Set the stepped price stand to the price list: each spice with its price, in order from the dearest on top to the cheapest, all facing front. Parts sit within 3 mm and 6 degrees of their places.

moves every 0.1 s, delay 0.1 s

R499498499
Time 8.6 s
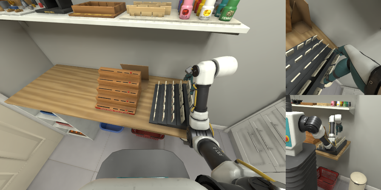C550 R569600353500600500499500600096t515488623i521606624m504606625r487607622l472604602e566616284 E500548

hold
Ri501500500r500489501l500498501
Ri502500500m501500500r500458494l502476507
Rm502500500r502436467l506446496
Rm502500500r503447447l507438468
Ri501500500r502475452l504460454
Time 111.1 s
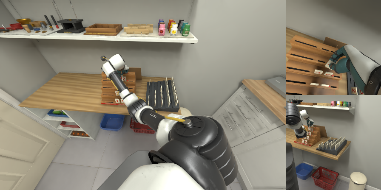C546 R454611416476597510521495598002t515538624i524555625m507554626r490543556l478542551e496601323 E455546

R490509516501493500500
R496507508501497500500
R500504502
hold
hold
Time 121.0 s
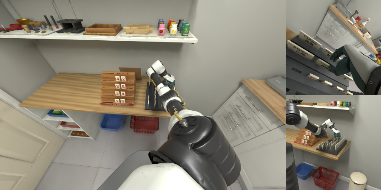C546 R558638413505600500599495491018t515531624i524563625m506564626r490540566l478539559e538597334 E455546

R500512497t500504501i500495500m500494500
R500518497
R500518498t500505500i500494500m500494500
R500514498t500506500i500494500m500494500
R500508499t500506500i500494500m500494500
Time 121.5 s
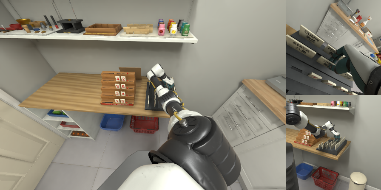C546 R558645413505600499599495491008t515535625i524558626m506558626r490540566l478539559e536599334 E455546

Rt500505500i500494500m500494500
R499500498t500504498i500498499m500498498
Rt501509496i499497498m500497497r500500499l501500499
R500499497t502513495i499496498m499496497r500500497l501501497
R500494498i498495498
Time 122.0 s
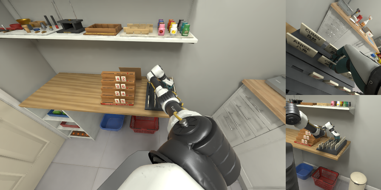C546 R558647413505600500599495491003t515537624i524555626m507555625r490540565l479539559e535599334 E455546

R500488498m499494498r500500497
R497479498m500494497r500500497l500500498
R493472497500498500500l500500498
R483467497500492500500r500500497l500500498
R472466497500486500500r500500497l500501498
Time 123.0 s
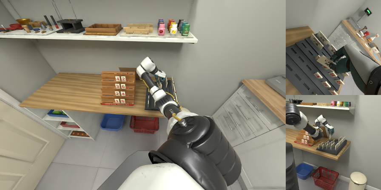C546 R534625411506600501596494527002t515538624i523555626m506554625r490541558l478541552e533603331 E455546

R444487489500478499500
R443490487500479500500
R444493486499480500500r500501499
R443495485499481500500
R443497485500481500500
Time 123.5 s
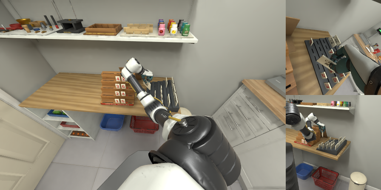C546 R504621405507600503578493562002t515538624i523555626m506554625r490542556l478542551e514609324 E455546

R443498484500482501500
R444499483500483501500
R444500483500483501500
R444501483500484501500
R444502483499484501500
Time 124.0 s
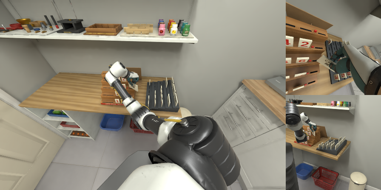C546 R476621398505600505556493582002t515538624i523555626m506554625r490542556l478542551e497611314 E455546

R445502483500485501500
R445503483500485501500
R444504484500485501500
R445508486500486501500
R445512488500486501500
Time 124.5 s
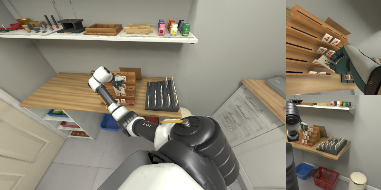C546 R451624391503600505536495593002t515538624i523555626m506554625r490542556l478542551e485609307 E455546

R447519491500486501500
R451525494500486501500
R460534497500486501500
R470539499500488501500
R482538500500491501500
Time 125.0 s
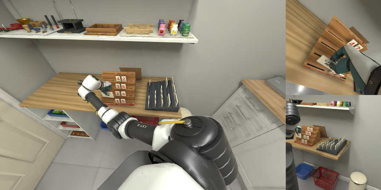C546 R427636389502600505512495599002t515538624i523555626m506554625r490542556l478542551e476604303 E455546

R491532499501494501500
R497523499
R500514499
R501505499t500511497i499494498
hold
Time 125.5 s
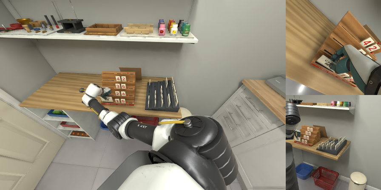C546 R423650389500600505505495600002t515538624i523555626m506554625r490542556l478542551e476604302 E455546

hold
R500497499
hold
R500498498500499500500
R500499497501497501500
R499499497502497501500
R499500497
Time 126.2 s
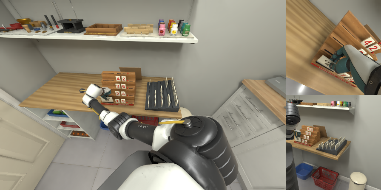C546 R423650389500600506504494600002t514538625i523555626m506554626r490542556l478542551e477605302 E455546

R500501498
R500503498
R500503499
R500504499
R500504499
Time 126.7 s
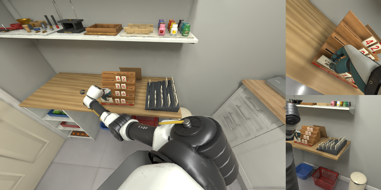C546 R423652388499600507502493600002t514538625i523555626m506554626r490542556l478542551e477606301 E455546

R500505498
R499506498
R499505498
R498503498t503511496i499494497
hold
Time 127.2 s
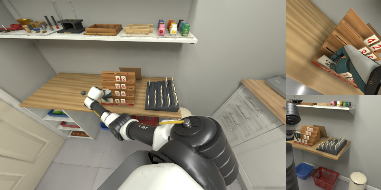C546 R423654389499600507502493600002t513538624i523555626m506554626r490542556l478542551e477606302 E455546

hold
hold
hold
hold
R500499499
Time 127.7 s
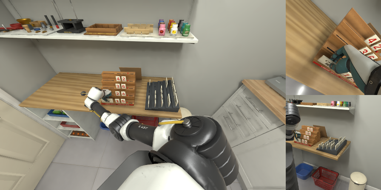C546 R423655388499600507502493600002t513538624i523555625m506554625r490542556l478542551e478606301 E455546

hold
R501498500
R501498499t504511497
hold
hold
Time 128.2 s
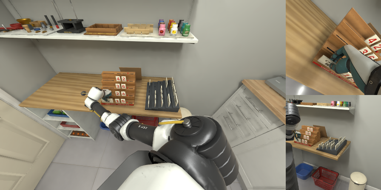C546 R423655389499600507502493600002t514538624i523555625m506554625r490542556l478542551e478606301 E455546

Rt502508498i499495499m500497499
Rt500502499i500499499m500499499
Rt500499500i500501500m500501500
Rt500497500i500503500m500503500
Rt500496500i500505500m500505500
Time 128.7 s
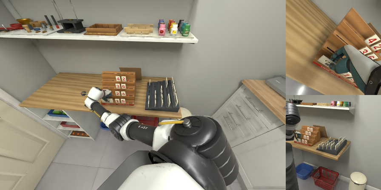C546 R423655388499600507502493600004t514537624i524555625m506555625r490542556l478542551e478606301 E455546

hold
Rm500504500r500499502l500499502
Rr500500503l501498502
Rr500499502
Rm500504501r500500502l500500502
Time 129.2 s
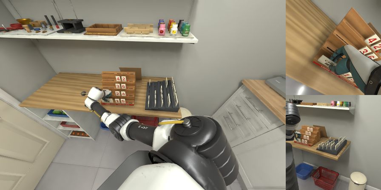C546 R423655388499600507502493600012t514533624i524560625m506559625r490542558l478541553e478606301 E455546

R500496498r500499501l500500501
R500493498
R500488498
R501480499
R504472499500501500500t501497500i500503500m500502500r500500502l500500502
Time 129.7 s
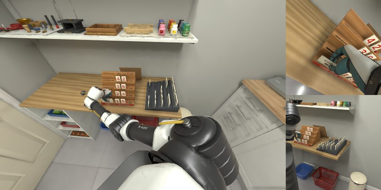C546 R423652388499600507502493600014t514533624i524560625m506562626r490541560l478540554e478606301 E455546

R514469499500504500500m500501500r500499503l500500503
R527469500499508499500t501498500r500498503
R541474502499513499500r500499503
R550478504499516499500l500500502
R554484505499517499500r500500502
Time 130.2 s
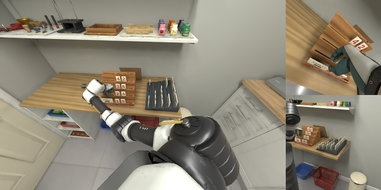C546 R433640389500600506512494599018t515530624i524563625m506564626r490539563l478540557e481609301 E455546

R556487507499518499500r500500502
R557490509499518499500r500501502l501499501
R556492510499518499500r500501501l501499501
R556495511498518499500
R556497511498518500500
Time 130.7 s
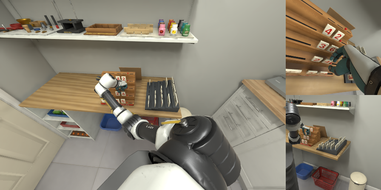C546 R460634393503600504541495591018t515530624i524563625m506564626r490540566l479539559e492614306 E455546

R556497512499519499500
R556499512499519499500
R556499512499518499500
R557500512499518499500
R557500511499518499500
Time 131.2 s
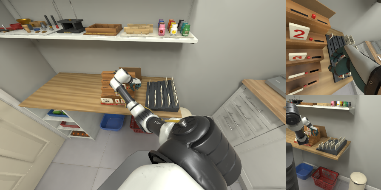C546 R488634400504600501568497573018t515530624i524563625m506564626r490540566l479539559e507615315 E455546

R557499511499519499500
R556498510499518500500
R556499509499518500500
R557499508499518499500
R557498507499518499500
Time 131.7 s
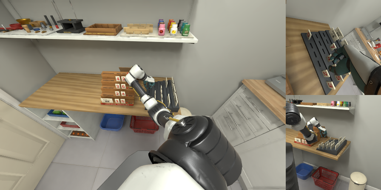C546 R516635405504600497587498549018t515530624i524563625m506564626r490540566l479539559e525611324 E455546

R557497506499518499500
R557496506499518499500
R558495505498518499500
R557495504499518500500
R555494503499518500500
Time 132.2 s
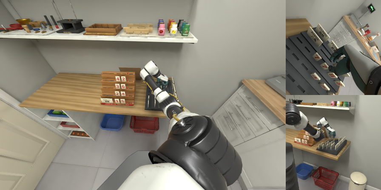C546 R545635409504600494598498519018t515530624i524563625m506564626r490540566l479539559e539603330 E455546

R550494502499516499500
R542494501499512499500
R532495500500507500500
R522496500
R514497499500501499500
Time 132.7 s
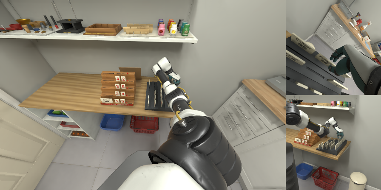C546 R569633411501600491600498495018t515530624i524563625m506564626r490540566l479539559e547594335 E455546

R506497498
hold
hold
hold
hold
hold
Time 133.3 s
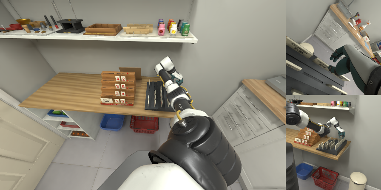C546 R572632411502600491600497494018t515530624i524563625m506564626r490540566l479539559e547593335 E455546

hold
R499499497
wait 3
B501499500
B507494504
B518486510
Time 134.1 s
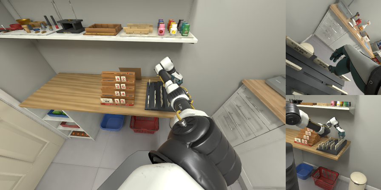C546 R572632412502600492600497494018t515530624i524563625m506564626r490540566l479539559e547594337 E455546

R499500502500500500500 B529477515
B535472518
B536472519
B532475517
B522483511
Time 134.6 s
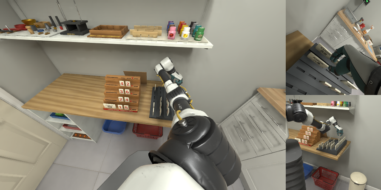C546 R572634411502600491600498494018t515530624i524563625m506564626r490540566l479539559e547593331 E455546

B510492505
hold
hold
hold
hold
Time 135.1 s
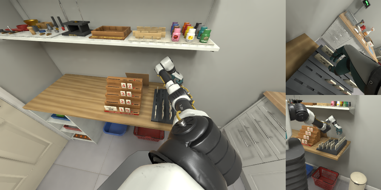C546 R572632411502600492600497494018t515530624i524563625m506564626r490540566l479539559e549594335 E455546

hold
hold
hold
hold
hold
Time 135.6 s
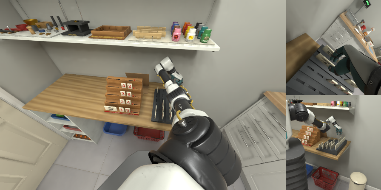C546 R572633411502600491600497494018t515530624i524563625m506564626r490540566l479539559e548593334 E455546

hold
R503499498
R507499498
R516499496501502499500
R523499494503504499500
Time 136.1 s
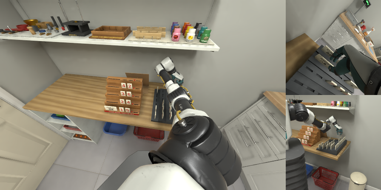C546 R574633411502600491600497494018t515530624i524563625m506564626r490540566l479539559e549593335 E455546

R531501493504505498500
R535502493505505498500
R532505493505505498500
R525507494504505499500
R515509496502503499500
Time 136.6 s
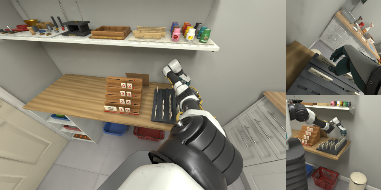C546 R589635409505600498599495486018t515530624i524563625m506564626r490540566l479539559e559592332 E455546

R507509497t500505500i500496500m500494499
R501512498
R500514497t500505500i500496500
R499513497t500505500i500495500m500495500
R499508497t500505500
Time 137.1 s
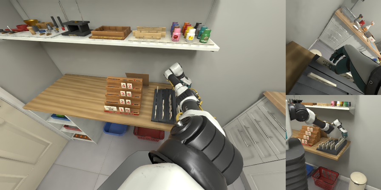C546 R592642409505600499599495484009t515535625i524559625m506558625r490540566l479539559e559593331 E455546

R499503498t500505500i500495500m500496500
Rt500500499i500495500m501500500
Rt500503499i500499500m500499500
Rt501508498i499498499m500497499r500500499l500500499
Rt501513496i499497498m500495498r500500497l500500497
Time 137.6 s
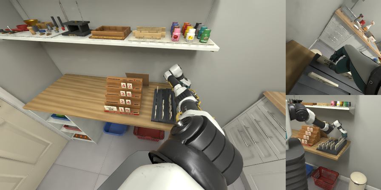C546 R592644409505600499599495484003t515537625i524555626m506556626r490540566l479539559e558594331 E455546

R499496497t501513496i499495498m500494497l501500497
R499491497r500500497
R498482498i499493498m499493497r500500497l501501498
R496473498501499500500l500500498
R487466498501495500500r500500497l500500498
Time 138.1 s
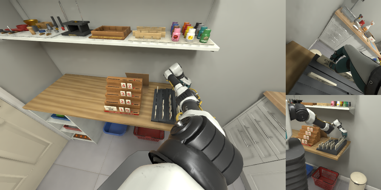C546 R591640409505600499599495484002t515539624i524555626m507555626r490540562l479540556e559593331 E455546

R474465498501489500500r500500497l500500498
R461466497501482499500
R451470496502476498500r500501497l500501498
R445475494503473497500
R442479491504471497500
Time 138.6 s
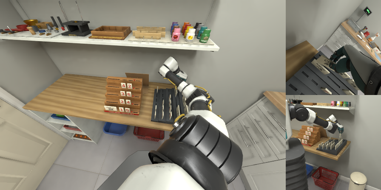C546 R575625409507600504599492511002t515539625i524555626m506555626r490540558l479540553e570590327 E455546

R440482488505470497500r499501499l500501499
R441484485504471497500
R441486482504472496500
R440488481503473496500r500502499
R440490481502476496500
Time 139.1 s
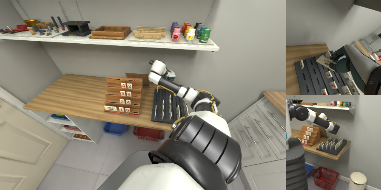C546 R547617402510598515582483555002t515539625i524555626m506555626r490542557l478541552e575590323 E455546

R440491481500478497500
R441492480499481498500
R441492480498482498500
R441492481497484499500
R441493482496486499500
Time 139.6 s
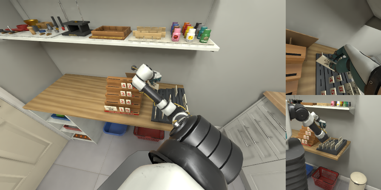C546 R518613393508598518557481580002t515539625i524555626m506555626r490543556l478542551e550614317 E455546

R441494483496488500500
R441495483496490500500
R442496484496491501500
R441497485496491501500
R441499486496491502500
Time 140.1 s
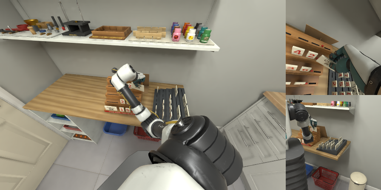C546 R489612385506599512541487590002t515539625i524555626m506555626r490543556l478542551e514621310 E455546

R441501487496491502500
R441504488497491501500
R441507490498492501500
R442513492498492501500
R445519494498492501500
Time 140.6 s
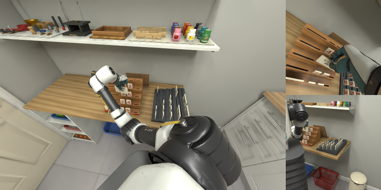C546 R459614380503600507527493596002t515539625i524555626m506555626r490543556l478542551e489616301 E455546

R451527496499492501500
R460536498500492502500
R473540499500493501500t502512496i498493497l500500499
R485539499500494501500
R494529499
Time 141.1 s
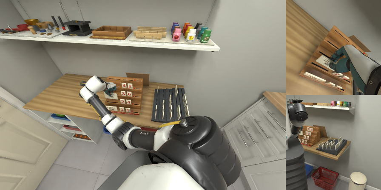C546 R439632379501600505513495599002t515539625i524555625m506555626r490543556l478542551e482614294 E455546

R499520499
R500510499
R500503499
hold
hold
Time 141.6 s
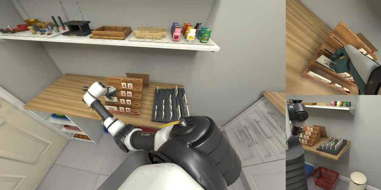C546 R438639379500600505512495599002t515539625i524555625m506555626r490543556l478542551e483616293 E455546

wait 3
R501498499
hold
hold
R500498499
hold
hold
R500498498501500499500
R500499497501500498500
R500500497501500498500
R500500497501500499500
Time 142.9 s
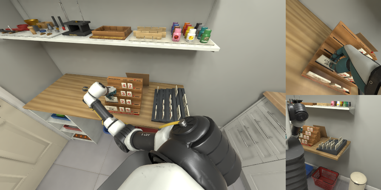C546 R438639379502600506512494599002t515539625i524555625m506555626r490543556l478541551e483616292 E455546

R500501498
R500503498
R500504499
R500504499
R500504499
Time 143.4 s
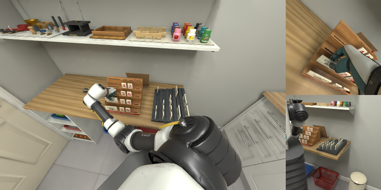C546 R438641379503600507512493599002t515539625i524555625m506555626r490543556l478541551e483616292 E455546

R500504498
R500504498
R500502499
R500500499
hold
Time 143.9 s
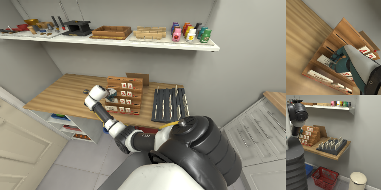C546 R438643379503600507512493599002t515539625i524555625m506555626r490543556l478542551e484617291 E455546

hold
Rt501508497i499495498m500495497
Rt500502499i500499499m500499499
Rt500499500i500501500m500501500
Rt500497500i500504500m500504500
Rt500495500i500505500m500506500
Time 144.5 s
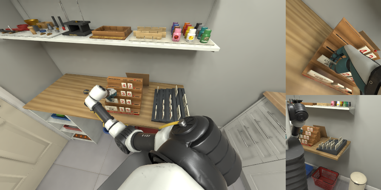C546 R438644379503600507512493599004t515537625i524556625m506556626r490543556l478541551e484617291 E455546

Rt500495500i500505500r500500503l500499501
Rt500497500i500503500m500503500r500498506l501498505
Rr500496506l501499504
Rr500498505l501499506
R500498498r500501503
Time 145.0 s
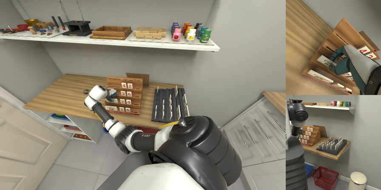C546 R438643379502600507512493599013t515532625i524561625m506560625r490540562l479540555e484617291 E455546

R500497498r500501503l500499504
R500493498m500502501r500500502l500500502
R501488498
R502479498r500499501
R506472498500501500500t500498500i500502500m500502500l501500501
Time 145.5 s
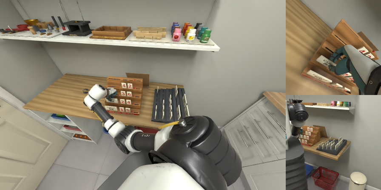C546 R439641379502600507512493599014t515532625i524561625m506562626r490541565l478539559e484617291 E455546

R517468499500505500500
R531469500501509500500
R544471502502512500500
R552474503502514499500
R556477504503515499500
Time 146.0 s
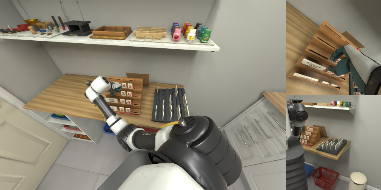C546 R452627379503600508525491596018t515530625i524563625m506564626r490540566l479539560e486617294 E455546

R558481505503515499500
R558486508504515499500
R559489511505515499500
R558493513505515499500
R558496514505515499500
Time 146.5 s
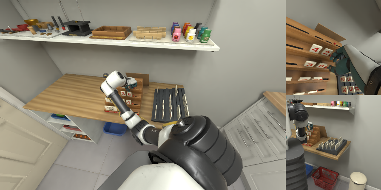C546 R481620384506599514549485586018t515530625i524563625m506564626r490540566l479539560e501622302 E455546

R557500516505515500500
R557503518505516500500
R556505519504516501500
R555508520503517501500
R555509521502518502500
